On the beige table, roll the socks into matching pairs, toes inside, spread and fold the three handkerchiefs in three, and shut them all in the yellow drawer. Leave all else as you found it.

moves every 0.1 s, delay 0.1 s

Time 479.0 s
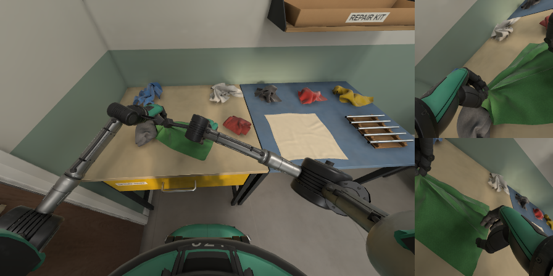C552 R498619342501600504524496597036t515521624i521572626m504573626r487573622l472575609e569582280 L450613359504599516476517404000t516453621i521440626m504448624r488450622l472448609e406587253 E500546

R500510500499500500500
R500512499
R500514499
R500513500499500501500
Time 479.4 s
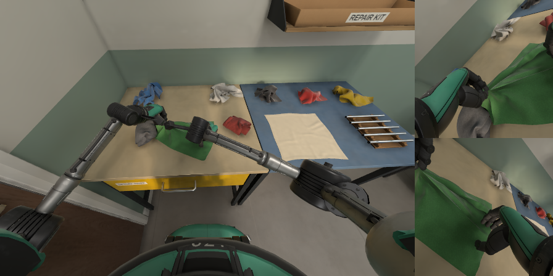C552 R498623342501600502524498597044t515517624i521576626m504576626r487577622l473578609e568583279 L450613359504599516476517404000t516453621i521440626m504448624r488450622l472448609e406587253 E500546

R500508500
hold
hold
hold
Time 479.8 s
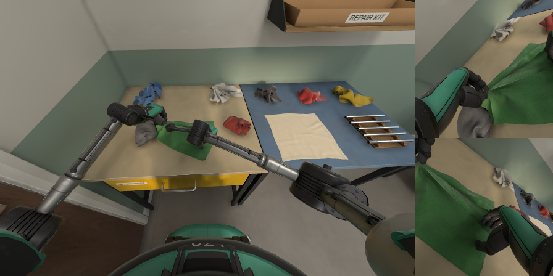C552 R498626342500600501524499597044t514517624i521576626m504576625r487577622l473578609e568584278 L450613359504599517476517405000t516453621i521440626m504448624r488450622l472448609e406587253 E500546

R500503500501500499500t501503500i500498500m500499500r500495500l500496500
Rt501509499i500495499m500498499r500493500l500494500
Rt502517497i500491498m500495499
R501503500501500500500t503526494i499487497m500493498
Rt503525492i499487497m500492498r500498500l500498500
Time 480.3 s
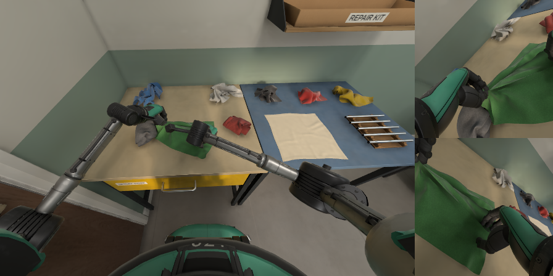C552 R498626342501600502524498597028t515528622i521569624m504573625r487570622l472573609e568584278 L450613359504599517476517404000t516453621i521440626m504448624r488450622l472448609e406587253 E500546

R501501500502500500500t502517495i500490498m500493499r500496500l500496500
Rt498483506i501507503m500501503r500500499l500500499
R500500499t498480507i501508503r500500499l500499500
R500501499501500499500t498487505i500505502m500503502r500497500l500497500
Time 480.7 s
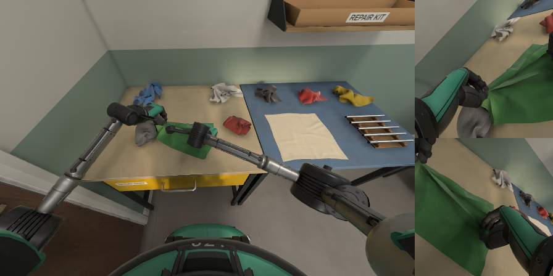C552 R498627342501600504524496597012t516537622i521564624m504566624r487568621l472570609e569584278 L450613359504599517476517404000t516453621i521440626m504448624r488450622l472448609e406587253 E500546

Rt499493502m500499501r500498500l500498500
Rt499494502m500497500l500499500
Rt499496501i500498500r500499500l500499500
R500503499501500500500t500500501i500499500m500499499r500495500l500495500
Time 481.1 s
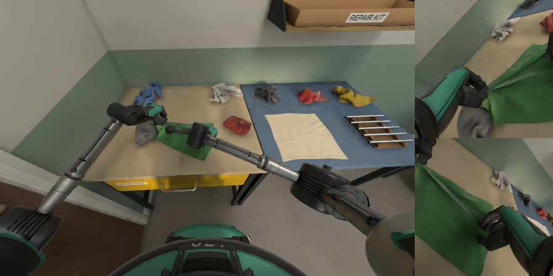C552 R498626343501600505524495597019t516532623i521566625m504566626r487566621l472568609e569584278 L450613359504599517476517404000t516453621i521440626m504448624r488450622l472448609e406587253 E500546

Rt500506499i500496499m500498499
R500503499501500499500t501514496i500492498m500496498
R501503500501500499500t502515495i500492498m500495499r500498500l500498500
Rt502518493i499490497m500494498l500498500
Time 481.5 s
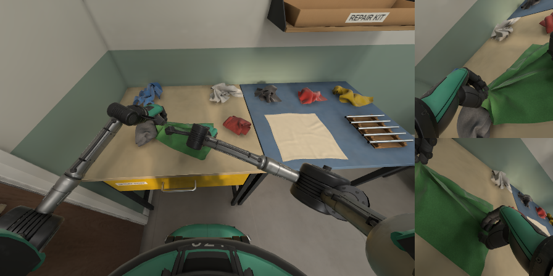C552 R498627342502600506524493597006t516541621i521560624m504563624r487561621l472564609e569584278 L450613359504599517476517404000t516453621i521440626m504448624r488450622l472448609e406587253 E500546

R500501500501500500500t502516493i499490497m500494499r500498500l500498500
Rt502516493i499489497m500495499r500498500l500498500
R500501499501500499500t502516492i500488496m500495499r500497500l500498500
Rt502517492i500487496r500497500l500497500
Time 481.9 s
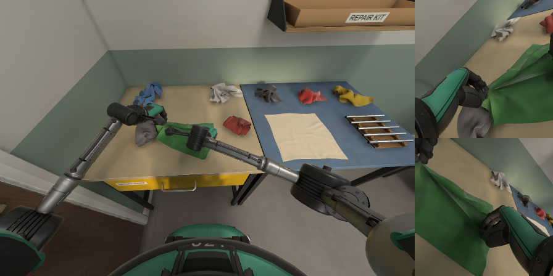C552 R498627342502600508524492597000t516545620i520559624m504558624r487559621l472561609e569585278 L450613359504599517476517405000t516453621i521440626m504448624r488450622l472448609e406587253 E500546

R500501499501500500500t502518491i500486495m500495498r500497500l500497500
hold
R500501500501500500500i499485495m500495498r500498500l500498500
Rt502518491
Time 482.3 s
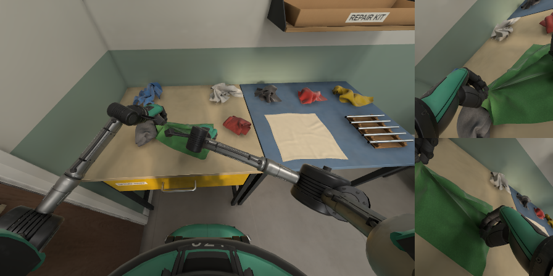C552 R498627342502600509524490597000t516546620i522559625m504557623r487556621l472558609e569585277 L450613359504599516476517404000t516453621i521440626m504448624r488450622l472448609e406587253 E500546

Rt502519491
Rm501495498r500499500
Ri498484494m501494498l500499500
Rt503520490r500499500
hold
Rr500499500l500499500
Rm500494498
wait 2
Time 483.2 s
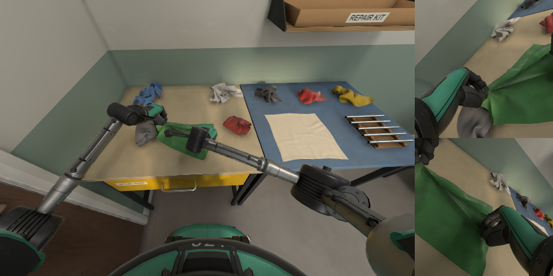C552 R498627342502599510524490597000t515546621i520559625m504556624r487553621l472555609e569585277 L450613359504599517476517404000t516453621i521440626m504448624r488450622l472448609e406587253 E500546

R502497500501500499500
R503491501i500483494e504496504
R503487501502499499500t503520490
R502486502502499500500i500482493r500499500
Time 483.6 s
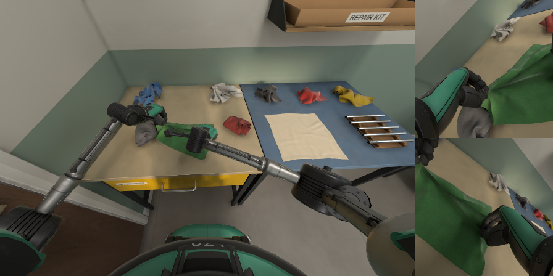C552 R498625342503599511524489596000t515546621i520559625m504555624r487553621l472555609e569584278 L450613359504599516476517404000t516453621i521440626m504448624r488450622l472448609e406587253 E500546

R502486501502499500500t503521490l500499500
R502486502502499500500m501494497
R502487501502499499500t503521489i499482493
R502487502502499499500m501493497r500499500
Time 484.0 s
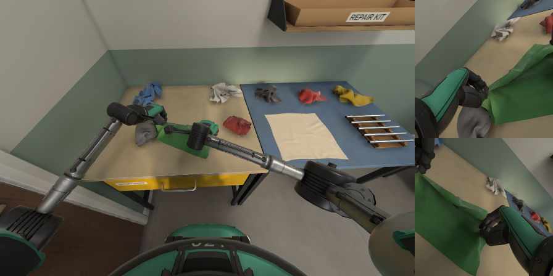C552 R499620343503599514522486596000t516547621i521559626m504556624r487552621l472554609e571583279 L450613359504599517476517405000t516453621i521440626m504448624r488450622l472448609e406587253 E500546

R502487501502499499500
R502487501
R502492501501499500500l501499500
R501496501
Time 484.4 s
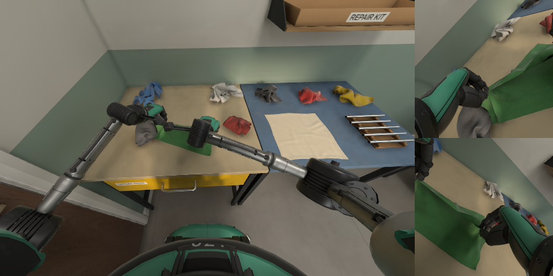C552 R500614344504599516521483596000t516547621i521559626m504556624r487551621l472554609e572582280 L450613359504599516476517404000t516453621i521440626m504448624r488450622l472448609e406587253 E500546

hold
hold
hold
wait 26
R501493505501499500500 L500493502502498500500
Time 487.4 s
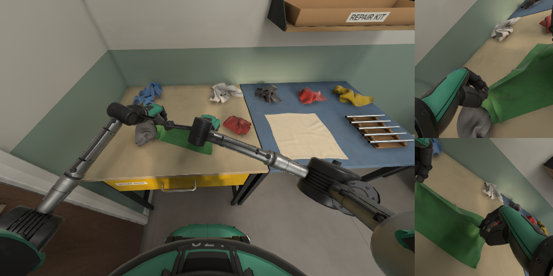C552 R500613344504598517520483596000t516547621i521559626m504556624r487551621l473553609e573581280 L450613359504599516476517404000t516453621i521440626m504448624r488450622l472448609e406587253 E500546

R502486510502498500500 L500486504503497499500
R503482513503497499500e505490508 L500481505503496499500
R503482513503496499500 L501481504503496499500
R503481513503496500500 L501481504503497500500
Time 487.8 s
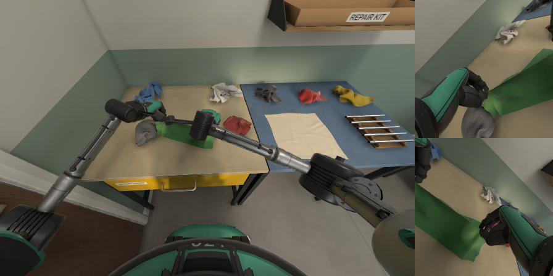C552 R501608348504598520517480596000t516547621i521559626m504556624r487551621l473553609e573579281 L450607360504598520480520404000t516453621i521440626m504448624r488450622l472448609e406587253 E500546

R504481512503497500500 L501481504503497500500
R503481510503497500500 L501481503503497500500
R502482510503497499500 L501481502503496499500
R502481510503496499500 L501481501503496499500
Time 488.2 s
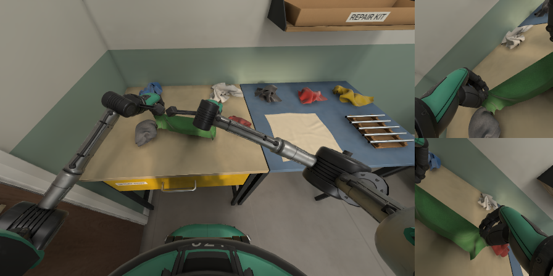C552 R502601353503597524512476596000t516547621i521559626m504556624r487551621l473553609e575576284 L450600362504597524484525404000t516453621i521440626m504448624r488450622l472448609e407587255 E500546

R503480509503496500500i499481493 L501480501503496499500
R503480508503496500500 L501480501502496500500
R503480508503497500500t503521489 L501480500502496500500
R502480508502496500500e505489506 L501480499502496500500
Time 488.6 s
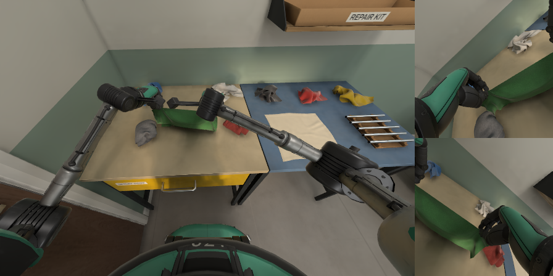C552 R503593357502596528507472596000t516547621i522558626m505555624r487551621l473553609e577573285 L451592362503596528490528405000t516453621i521440626m504448624r488450622l472448609e408587257 E500546

R502480508502496500500t503522489i498482492 L501479500502495500500
R502479507502496500500m500492497 L501478500502495500500
R502479506502496500500 L501479499502495500500
R502478506502496500500 L501479499502495501500
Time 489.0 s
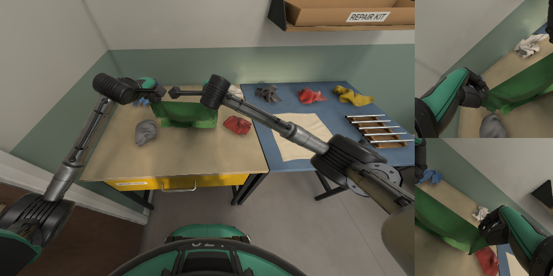C552 R503584360501595531502469595000t516547622i523558626m504556625r487551621l473553609e579569287 L451583362501595531496531405000t516453621i521440626m504448624r488450622l472448609e410586260 E500546

R502478506502496500500r500499500l500499500 L501479499502495501500
R502478505502496500500 L502478499502495500500
R502480505502497500500 L501479499502495500500
R501487503502498500500 L501486499501497500500
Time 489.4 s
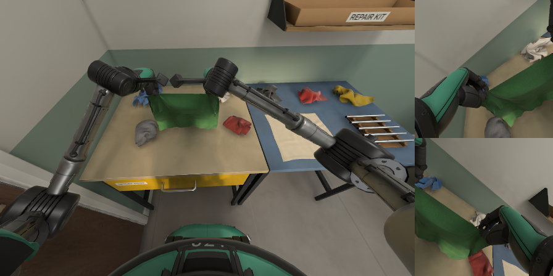C552 R504576362499594533496467594000t516547622i523558626m504555625r487551621l473552609e580566289 L451575362499594534503534406000t516453621i521440626m504448624r488450622l472448609e412585263 E500546

R501495501501499500500
hold
hold
hold
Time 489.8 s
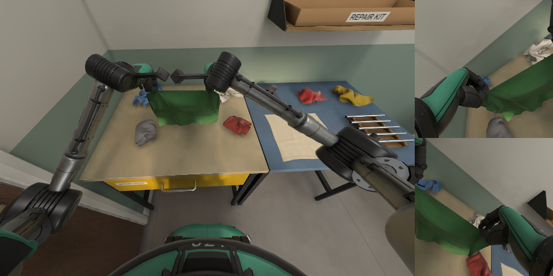C552 R504574363498594534495466594000t516547622i523558626m504555625r487550621l473552609e580565289 L452573362498594534505534406000t516453621i521440626m504448624r488450622l472448609e412584265 E500546

hold
R500499500 B495498500
B482495500
B468490501
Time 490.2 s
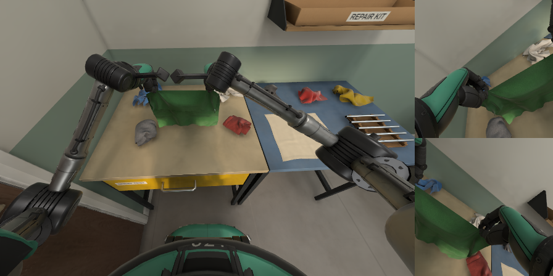C553 R504574363498594534495466594000t516548622i523558626m504555625r487550621l473552609e580565289 L452573361498594534505534406000t516453621i521440626m504448624r488450622l472448609e413584265 E500546

B459487501
B460487501
B469491500
hold
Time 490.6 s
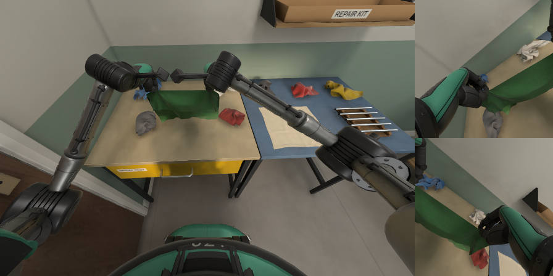C552 R504573364498594535495465594000t516547622i523558626m504555625r487550621l473552609e579565293 L451572362498594535505535406000t516453621i521440626m504448624r488450622l472448609e411585269 E500546

hold
hold
hold
hold
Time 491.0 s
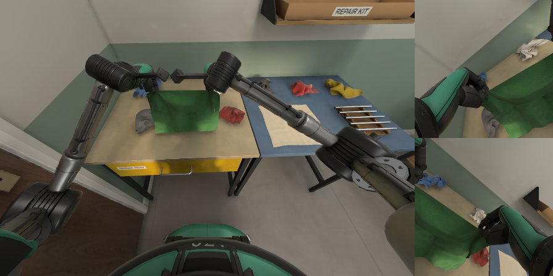C553 R504574363499594534495466594000t516548622i523558626m504555625r487550621l473552609e581565288 L452573361498594534505534406000t516453621i521440626m504448624r488450622l472448609e413584264 E500546

hold
hold
hold
hold
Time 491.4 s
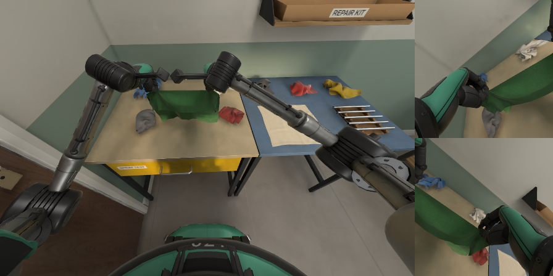C552 R504573363498594534495466594000t516548622i523558626m504555625r487550621l473552609e580565290 L451572362498594534505534406000t516453621i521440626m504448624r488450622l472448609e412585266 E500546

hold
hold
hold
hold
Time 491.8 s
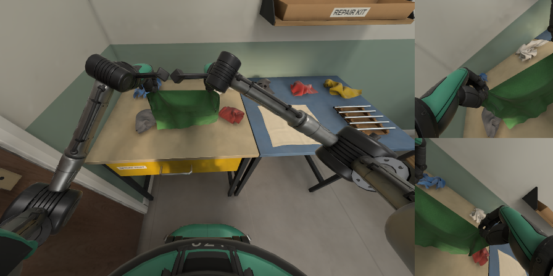C552 R504573363498594534495466594000t516548622i523558626m504555625r487550621l473552609e580565290 L451573362498594534505534406000t516453621i521440626m504448624r488450622l472448609e412585265 E500546

hold
R500500500
hold
hold
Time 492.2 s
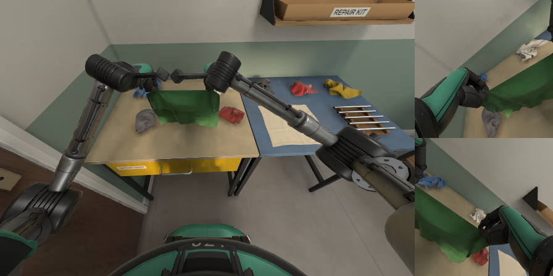C552 R504573363498594534495466594000t516548622i523558626m504555625r487550621l473552609e580565289 L451573362498594534505534406000t516453621i521440626m504448624r488450622l472448609e412584265 E500546

hold
hold
hold
hold
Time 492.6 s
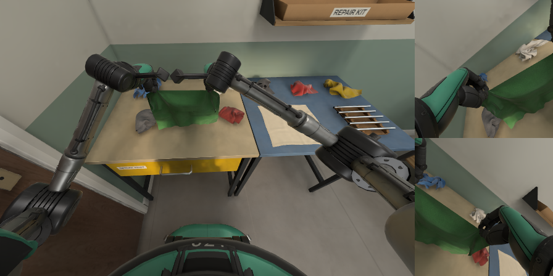C552 R504573363498594534495466594000t516548622i523558626m504555625r487550621l473552609e580565289 L451573362498594534505534406000t516453621i521440626m504448624r488450622l472448609e412584265 E500546

hold
hold
hold
hold
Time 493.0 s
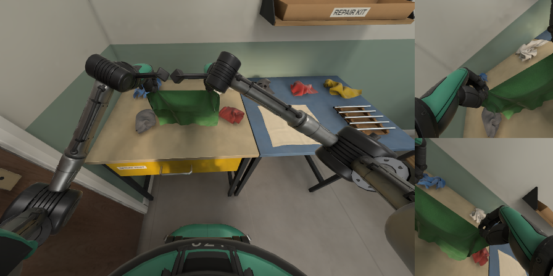C552 R504573363498594534495466594000t516548622i523558626m504555625r487550621l473552609e580565289 L451573362498594534505534406000t516453621i521440626m504448624r488450622l472448609e412584265 E500546

hold
hold
hold
hold
